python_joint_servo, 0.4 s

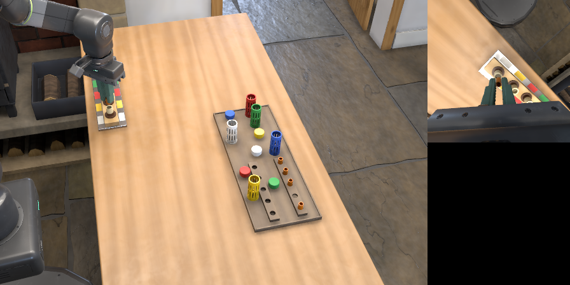R joints -47 30 97 0 53 0, 401 266 87, 0 0 -100, -72 69 0, 11. Torso joints 448. Base. Camera 359 -895 1040, 20 68 -71, 96 -28 0
arm.servo_j([-0.813, 0.516, 1.700, 0.000, 0.926, 0.007])
arm.gripper.move(0.011)
torso.move(0.448)
base.move(0.000, 0.000, 0.000)

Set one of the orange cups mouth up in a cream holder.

arm.servo_j([-0.809, 0.523, 1.709, 0.000, 0.911, 0.003])
arm.gripper.move(0.008)
